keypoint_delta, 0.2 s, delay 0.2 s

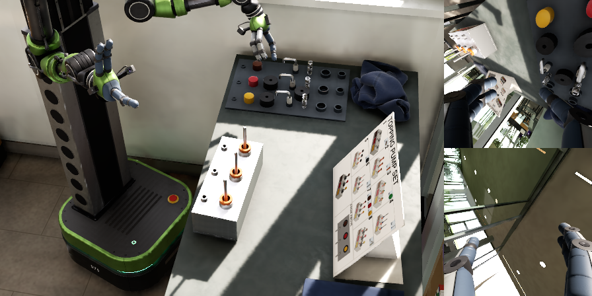R -263 922 1147, 44 -69 -57, -42 -72 56, 126, tips 0 -75 146, 12 74 147, -12 74 147. L 117 1355 1770, 22 65 -73, 52 55 65, 70, tips 0 44 146, 12 -43 146, -12 -43 147. Base. Camera 1551, -2 71 70, 100 3 0

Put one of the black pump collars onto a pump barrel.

R500500500t500500500i500500500m500500500 L534542500480539619448615611t500500500i500500500m500500500 B500500500
